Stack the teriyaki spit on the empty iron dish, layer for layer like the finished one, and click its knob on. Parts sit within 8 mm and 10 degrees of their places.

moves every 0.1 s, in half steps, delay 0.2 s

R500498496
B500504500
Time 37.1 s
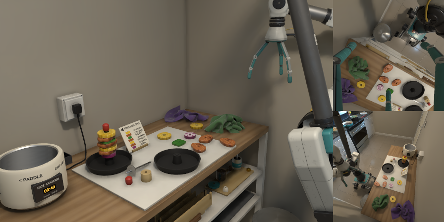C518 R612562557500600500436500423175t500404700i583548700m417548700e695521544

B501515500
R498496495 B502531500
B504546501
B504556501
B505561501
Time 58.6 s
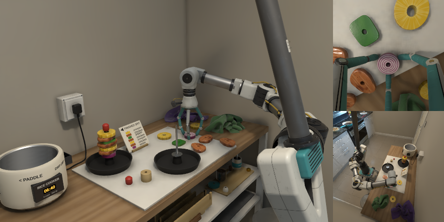C518 R526639590500600500520500598058t500464699i530517699m470518699e611587569

R501472494
R496448482m509494498
R490428466i491494498
R484416438e481456493
R477412412e479442489
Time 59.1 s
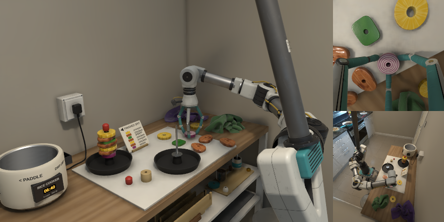C518 R526636590500600500520500598053t500467699i528517699m471517699e611585569

R474414395e480430486
R471414387e473424482
R470416385e472426479
R470416385e470424476
R471416383e466426474
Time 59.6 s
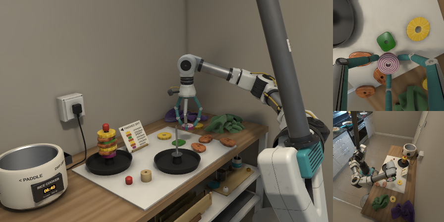C518 R522622577500600500520500598053t500467699i528516699m472517699e607574567

R471416383
R470416385e464424464
R469420382e456430462
R469428379e457434461
R469442375
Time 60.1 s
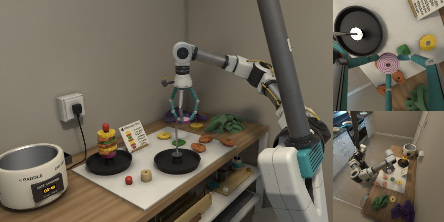C518 R516605552500600500520500598053t500467699i528516699m472517699e600559561

R469464379
R471482387
R478494409
R486498435
R492500462
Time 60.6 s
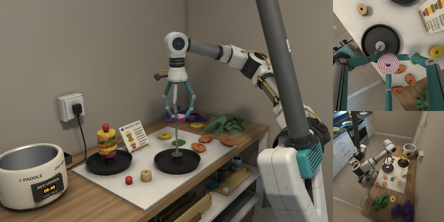C518 R510594530500600500520500598053t500467699i528516699m472517699e591549554

hold
hold
R500498496
Ri490496498
hold
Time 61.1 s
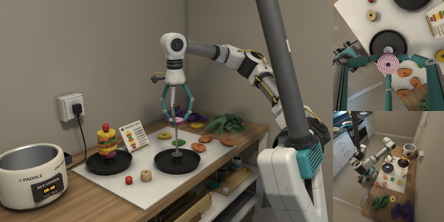C518 R508595521500600500520500598053t500467699i528516699m472517699e588548552

hold
R499506497
R499518497
R499532497i491494498
R499546497
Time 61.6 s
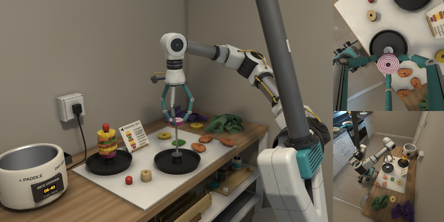C518 R508595521500600500520500598053t500467699i528517699m471517699e588548552

R501564498e504530518
R500584496e507536521
R501604498e505546525
R499614497e503548526
R502604496
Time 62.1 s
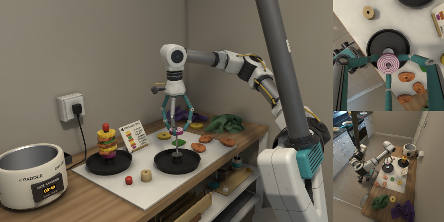C518 R508607521500600500520500598053t500467699i528516699m471517699e588552555

R502588496
R502564496
R501544498t500505499i493496499m507495499
R500524496t500502500i498499500m502498500
R500510496t500499500i501500500m499500500
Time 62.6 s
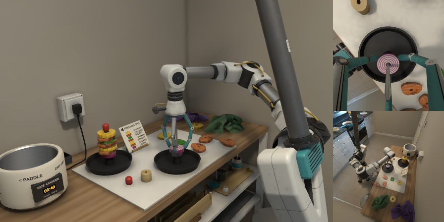C518 R508625522500600500520500598053t500467699i528516699m471517699e588560558

R499504497i501500500m499501500
Rt500498500i502501500m499501500
Rt500498500i502501500m498501500
Rt500495500i505503500m496502500
Rt500495500m495502500
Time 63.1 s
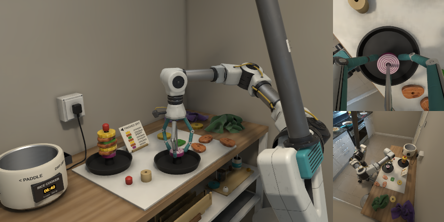C518 R508628521500600500520500598057t500465699i530517699m470518699e588561559

Ri504502500
Rm498501500
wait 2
R502484496
R504472500
R520458514
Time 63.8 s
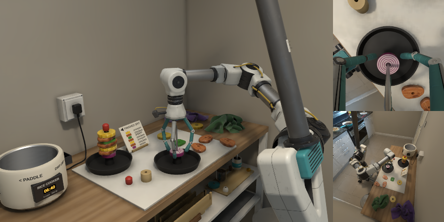C518 R508628521500600500520500598068t500460699i535520699m465520699e588561559

R539452533t500497500i503502500m497502500
R566464560t500492500i507504500m493504500e579502521
R584484582500498500500e603516527
R589512600500494500500m496502500
R582534608500492500500
